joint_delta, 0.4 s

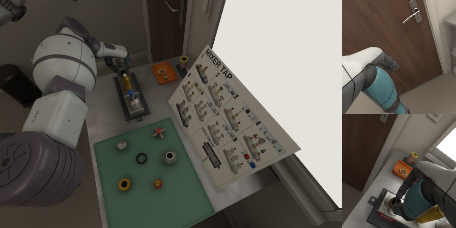R joints 138 35 -95 117 60 -84 87, 726 -8 79, 3 1 -100, 100 -4 3, 4, tips 23 41 153, 24 75 155, 9 56 79. L joints 91 67 -19 108 69 -97 24, 705 475 205, 0 0 -100, -100 0 0, 119, tips 22 14 152, 30 -130 154, 6 -130 154. Torso joints 277. Base. Camera 691 -611 618, 23 47 -85, 91 -41 2

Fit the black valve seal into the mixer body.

R500500500500500500500501t500499500i500501500m500500500 B500500500
